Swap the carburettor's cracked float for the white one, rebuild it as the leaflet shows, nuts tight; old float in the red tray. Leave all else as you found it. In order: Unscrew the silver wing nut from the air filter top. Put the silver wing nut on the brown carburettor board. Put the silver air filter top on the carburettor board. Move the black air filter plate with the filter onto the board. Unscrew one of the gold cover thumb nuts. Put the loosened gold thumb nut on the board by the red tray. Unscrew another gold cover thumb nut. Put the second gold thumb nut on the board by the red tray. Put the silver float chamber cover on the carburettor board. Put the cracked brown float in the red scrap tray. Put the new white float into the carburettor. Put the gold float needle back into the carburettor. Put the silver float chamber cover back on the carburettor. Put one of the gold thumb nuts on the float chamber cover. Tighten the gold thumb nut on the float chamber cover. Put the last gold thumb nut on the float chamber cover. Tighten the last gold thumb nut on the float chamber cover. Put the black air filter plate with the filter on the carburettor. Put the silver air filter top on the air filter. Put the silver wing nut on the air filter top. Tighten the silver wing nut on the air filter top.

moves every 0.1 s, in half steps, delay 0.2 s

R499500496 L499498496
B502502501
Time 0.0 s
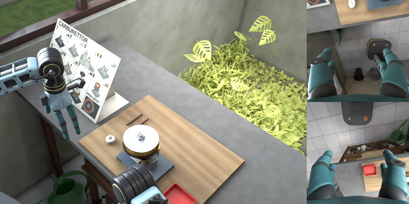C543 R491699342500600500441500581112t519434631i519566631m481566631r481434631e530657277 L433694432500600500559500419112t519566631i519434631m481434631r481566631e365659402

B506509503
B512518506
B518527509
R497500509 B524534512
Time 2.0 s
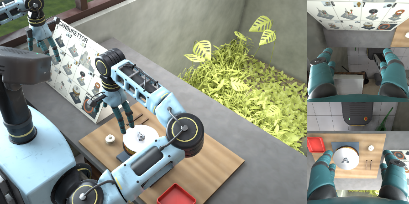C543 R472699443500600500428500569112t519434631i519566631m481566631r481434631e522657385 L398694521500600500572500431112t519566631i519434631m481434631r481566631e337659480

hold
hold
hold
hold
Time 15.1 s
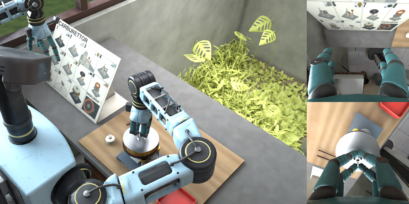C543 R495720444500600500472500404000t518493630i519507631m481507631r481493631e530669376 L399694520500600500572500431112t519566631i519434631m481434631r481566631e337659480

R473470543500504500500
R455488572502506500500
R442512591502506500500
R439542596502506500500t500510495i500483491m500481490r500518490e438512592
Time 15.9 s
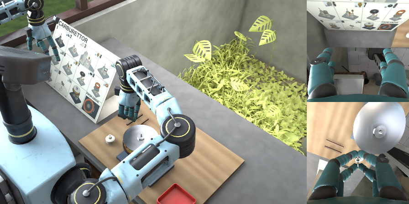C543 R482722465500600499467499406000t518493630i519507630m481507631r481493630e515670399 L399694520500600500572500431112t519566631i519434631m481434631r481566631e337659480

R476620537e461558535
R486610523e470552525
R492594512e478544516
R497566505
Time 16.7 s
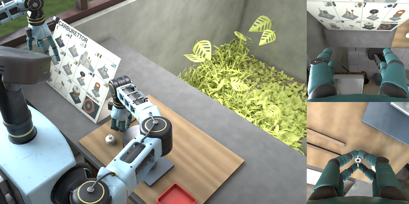C543 R476754476501600500464500407000t518494630i519507630m481507631r481493630e505685407 L399694520500600500572500431112t519566631i519434631m481434631r481566631e337659480

R500506498
R500504498
hold
hold
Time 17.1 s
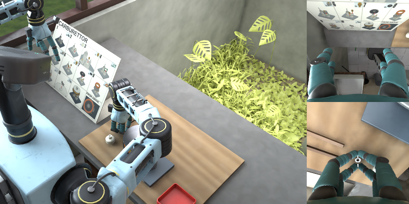C543 R476755476501600500464500407000t519493630i519507630m481507631r481493631e505685407 L399694520500600500572500431112t519566631i519434631m481434631r481566631e337659480

hold
Rt500504498i500492496m500491496r500508496
Rt500501500i500501500m500499500r500501500
Rt500498500i500502500m500502500r500498500
Rt500496500i500504500m500504500r500496500
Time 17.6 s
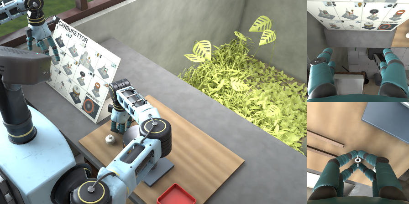C543 R476755476501600500464500407000t519492630i519508631m481508631r481492631e505685407 L399694520500600500572500431112t519566631i519434631m481434631r481566631e337659480

Rt500495500i500504500m500504500r500496500
Rt500497500m500503500
Rt500498500m500503500r500497500
Rt500499500i500502500
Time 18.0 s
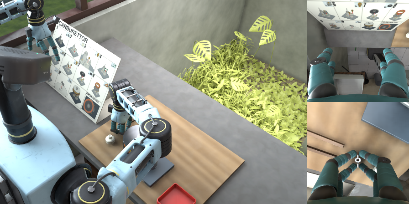C543 R476755476501600500464500407007t519488630i519512631m481512631r481489631e505685407 L399694520500600500572500431112t519566631i519434631m481434631r481566631e337659480

R501488496t500498501m500502500r500498500
R501472496
R503442495500506500500t500487500i500512500m500512500r500488500
R505410491500514500500t500488500i500512500r500488500
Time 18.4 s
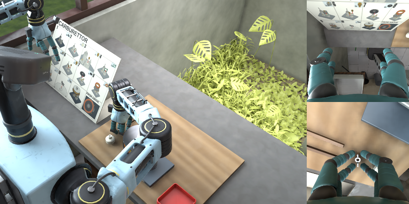C543 R476754476501600500464500407012t519486631i519514631m481514631r481486631e506685407 L399694520500600500572500431112t519566631i519434631m481434631r481566631e337659480

R511386482500530500500e518442489
R520376472500548500500i500505500e527436477
R530380460500572502500e535434466
R542394446500598502500
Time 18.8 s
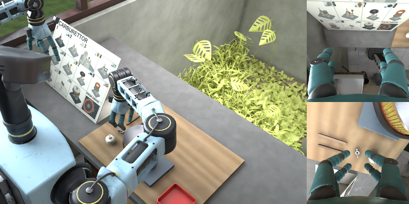C543 R478734473501600501446501416035t519474631i519525631m481525631r481475631e510676404 L399694520500600500572500431112t519566631i519434631m481434631r481566631e337659480

R552414434500618502500
R558440425498628500500
R561464419498632500500e552472426
R563484414498632500500
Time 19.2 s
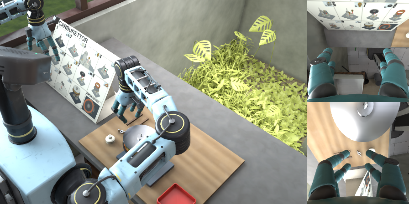C543 R485720464500600501408501461036t519474631i519526631m481526631r481474631e519668394 L399694520500600500572500431112t519566631i519434631m481434631r481566631e337659480

R555500420498620502500
R544512434498596502500
R529514457498562502500
R514510475498532500500
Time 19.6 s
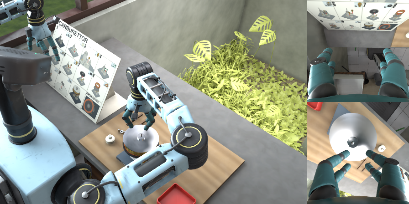C543 R495719451500600501405500531036t519474631i519526631m481526631r481474631e527665381 L399694520500600500572500431112t519566631i519434631m481434631r481566631e337659480

hold
R501502496
hold
hold
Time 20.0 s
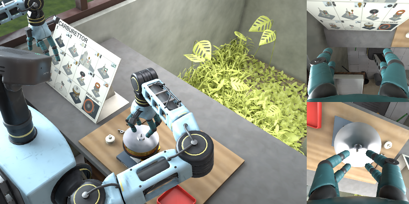C543 R497720448500600501410500544036t519474631i519526631m481526631r481474631e528666378 L399694520500600500572500431112t519566631i519434631m481434631r481566631e337659480

hold
R499508496
R499518496
R499524496
R500522498
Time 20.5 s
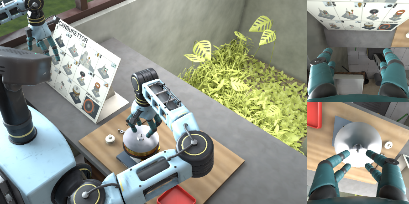C543 R497722448500600500410500544036t519474631i519526631m481526631r481474631e528667378 L399694520500600500572500431112t519566631i519434631m481434631r481566631e337659480

R500514498500500500500
hold
hold
Rt500506500i500494500m500495500r500506500
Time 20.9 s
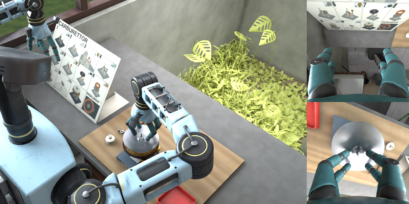C543 R497725448500600500410500544036t519474631i519526631m481525631r481474631e528668378 L399694520500600500572500431112t519566631i519434631m481434631r481566631e337659480

Rt500510500i500490500r500510500
Rt500505500i500493500m500495500r500505500
Rt499500500i500495500m500495500r500505500
Rt500499500i500501500m500495500r500503500
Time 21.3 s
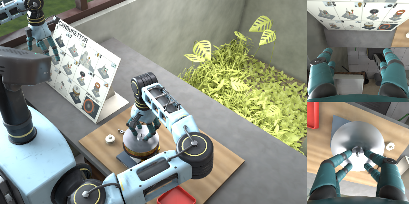C543 R497725448500600500410500544024t519480631i519520631m481521631r481481631e529668378 L399694520500600500572500431112t519566631i519434631m481434631r481566631e337659480

Rt500502499i500498499m500499499r500502499
Rt500507498i500492498m500494498r500507498
Rt500511496i500486495m500489495r500512495
Rt500512496i500482494m500486495r500514494
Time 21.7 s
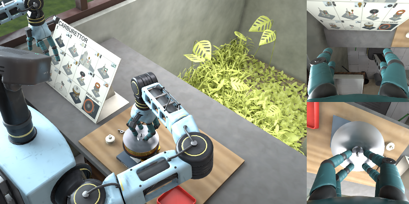C543 R497725448500600500410500544024t518480631i519520631m481517630r481484630e529668378 L399694520500600500572500431112t519566631i519434631m481434631r481566631e337659480

hold
Rr500505498
hold
hold
R500486498e498490500
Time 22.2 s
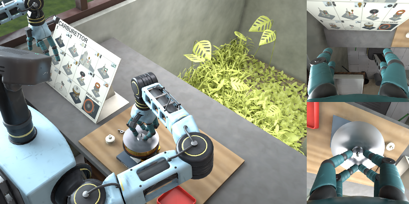C543 R497725448500600500410500544022t518481630i519519631m481507627r481494627e529668378 L399694520500600500572500431112t519566631i519434631m481434631r481566631e337659480

R500472498e496482501
R500450498e495472497
R504438497
R522442500
R547456504
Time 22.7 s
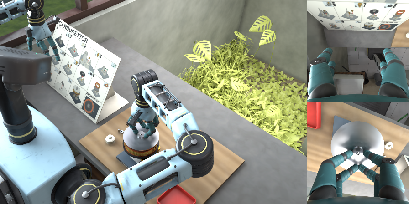C543 R497718448500600500410500544022t518481630i519519631m481507627r481494627e528664378 L399694520500600500572500431112t519566631i519434631m481434631r481566631e337659480

R581480511
R606500515
R618522516
R620538516
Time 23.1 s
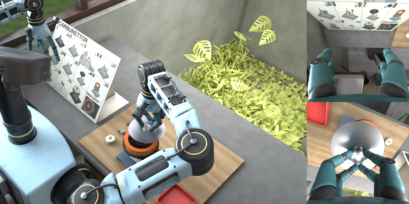C543 R506713450500600500410500544022t518481630i519519631m481507627r481494627e529664376 L399694520500600500572500431112t519566631i519434631m481434631r481566631e337659480

R612556516
R606572513e500530514
R593588511
R581598511
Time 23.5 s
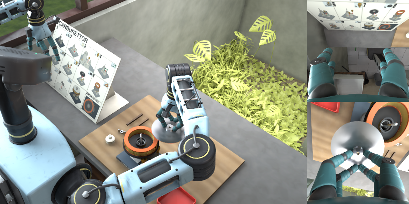C543 R529722454499600499410500544022t518481630i519519631m481507627r481494627e529669377 L399694520500600500572500431112t519566631i519434631m481434631r481566631e337659480

R564608507
R550614506
R533606503
R518590499
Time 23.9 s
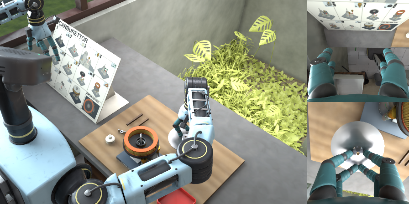C543 R540738456499600499410500544022t518481630i519519631m481507627r481494627e529678380 L399694520500600500572500431112t519566631i519434631m481434631r481566631e337659480

R508562499
R502540498
R502522498e495504509
R500512498
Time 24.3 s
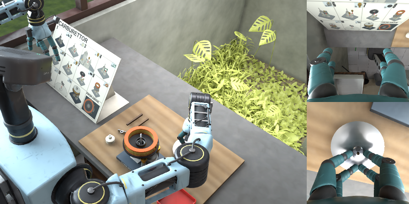C543 R544753456500600500410500544022t518481630i519519631m481507627r481494627e528684382 L399694520500600500572500431112t519566631i519434631m481434631r481566631e337659480

R500508498t500510497i499482493
R499506496
R499504496
hold
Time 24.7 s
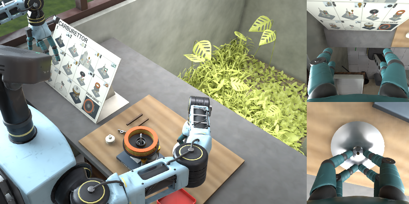C543 R544755456500600500410500544022t518481630i519519631m481507627r481494627e527684383 L399694520500600500572500431112t519566631i519434631m481434631r481566631e336659480

hold
Rt500508498i499487496m500498499r500503499
Rt500503500i500496499m500499500r500501500
Rt500499500i500501500m500501500r500499500
Rt500497500i500503500m500503500r500497500
Rt500495499i500505500m500505500r500495500
Rt500493500i500507500m500512503r500486503
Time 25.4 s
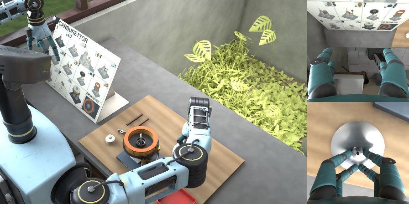C543 R544755456500600500410500544026t518478631i519521631m481509627r481492627e527684383 L399694520500600500572500431112t519566631i519434631m481434631r481566631e337659480

Rt500496500i500508500m500513503r500485503
Rt500499500i500507500m500512503r500487503
R500496498i500505500r500492502
R500482498m500505501
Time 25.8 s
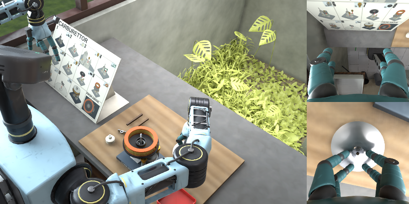C543 R544755456500600500410500544038t518474631i519528631m481522630r481478630e527684383 L399694520500600500572500431112t519566631i519434631m481434631r481566631e337659480

R495464497500504500500t500504500i500497500m500498500r500502500
R478436492500522500500m500497500r500503500
R457414485500542500500t500504500i500496500
R434402481500564500500i500496500
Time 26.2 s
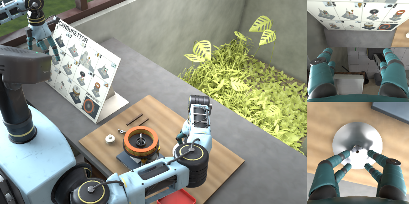C543 R543750456501600500412501547035t518477631i519528631m481523631r481477631e528682381 L399694520500600500572500431112t519566631i519434631m481434631r481566631e337659480

R419402477500578502500i500495500e509446472
R409404475500588502500i500499500
R402410474500594502500t500503500i500495499m500494499r500506499
R398414471500600502500t500500501i500498500m500500501r500500501
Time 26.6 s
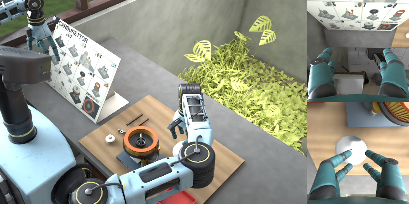C543 R528731452501600501445500584028t518479631i519523631m481521631r481479631e530673376 L399694520500600500572500431112t519566631i519434631m481434631r481566631e337659480

R391422470498604502500t500503499i500494499m500495499r500505499
R387432468498610502500t500499500i500500501m500503500r500497500e491456497
R385450469498612502500m500502500r500498500e489458504
R396482471500602502500e489470508
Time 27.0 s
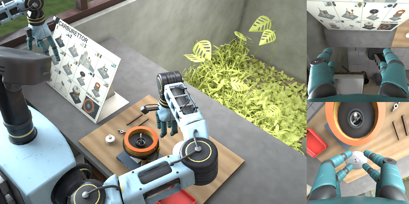C543 R509718448501600500505499600023t518480631i519520631m481519630r481481631e530665374 L399694520500600500572500431112t519566631i519434631m481434631r481566631e337659480

R415514476500584502500e492486512
R444536483500554502500
R470544491498530502500
R489532494
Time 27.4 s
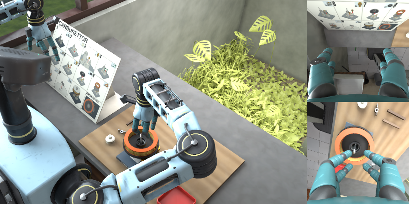C543 R496721444501600500549499587026t518479631i519521631m481521631r481479631e528661375 L398694520500600500572500431112t519566631i519434631m481434631r481566631e337659480

hold
R497504496
hold
hold
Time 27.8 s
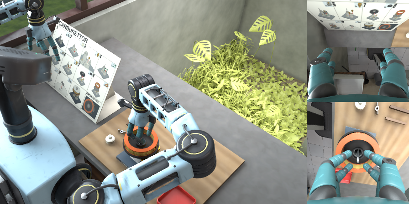C543 R495724444501600499552500585026t518479631i519521631m481521631r481479631e529663376 L399694520500600500572500431112t519566631i519434631m481434631r481566631e337659480

R502510498502500502500
R502520498
R502532498
R500536498
